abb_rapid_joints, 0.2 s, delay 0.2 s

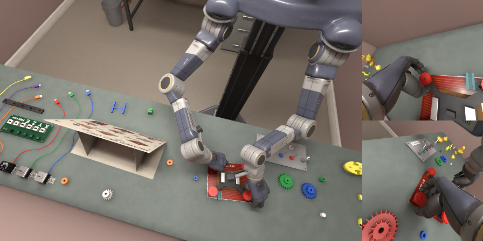R joints 24 54 -68 62 85 -81 -78, 498 -54 46, 0 0 -100, -28 96 0, 47, tips 15 15 124, 24 77 126, 6 78 125, -10 40 66, -22 39 59. L joints 6 43 -49 69 -6 -93 81, 587 122 47, 0 -1 -100, -70 -71 1, 47, tips 16 -16 124, 24 -78 125, 6 -78 126, -10 -41 66, -21 -39 59. Torso joints 622. Base. Camera 789 -143 921, -45 -12 -88, -32 95 3
T_ROB_R: MoveAbsJ [24.1,54.5,-68.1,62.3,84.7,-80.9,-78.0], vmax, fine, tool0;
T_ROB_R: g_MoveTo 47.2;
T_ROB_R: Set_thumb [15.4,15.3,124.4];
T_ROB_R: Set_index [24.1,77.3,125.6];
T_ROB_R: Set_middle [6.0,77.8,125.5];
T_ROB_R: Set_ring [-9.9,40.4,65.9];
T_ROB_R: Set_little [-21.6,39.2,59.2];
T_ROB_L: MoveAbsJ [6.4,42.5,-48.7,69.1,-5.7,-93.2,80.6], vmax, fine, tool0;
T_ROB_L: g_MoveTo 47.2;
T_ROB_L: Set_thumb [15.6,-15.9,124.3];
T_ROB_L: Set_index [24.2,-78.0,125.5];
T_ROB_L: Set_middle [5.7,-78.3,125.8];
T_ROB_L: Set_ring [-9.9,-40.6,65.8];
T_ROB_L: Set_little [-21.1,-39.3,59.2];
Set_torso [622.0];
Set_base [0.0,0.0,0.0];

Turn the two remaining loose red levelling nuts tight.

T_ROB_R: MoveAbsJ [13.9,60.6,-67.3,47.8,89.8,-92.7,-101.4], vmax, fine, tool0;
T_ROB_R: g_MoveTo 47.4;
T_ROB_R: Set_thumb [15.7,16.1,124.4];
T_ROB_R: Set_index [24.1,76.7,125.6];
T_ROB_R: Set_middle [6.0,78.5,125.4];
T_ROB_R: Set_ring [-9.9,40.5,65.2];
T_ROB_R: Set_little [-21.4,39.2,59.2];
T_ROB_L: MoveAbsJ [-4.3,49.1,-41.5,54.6,-6.4,-104.0,101.1], vmax, fine, tool0;
T_ROB_L: g_MoveTo 47.0;
T_ROB_L: Set_thumb [16.1,-15.6,124.3];
T_ROB_L: Set_index [24.2,-78.1,125.5];
T_ROB_L: Set_ring [-10.0,-40.6,65.4];
T_ROB_L: Set_little [-21.3,-40.0,58.3];
Set_base [0.0,-0.1,0.0];
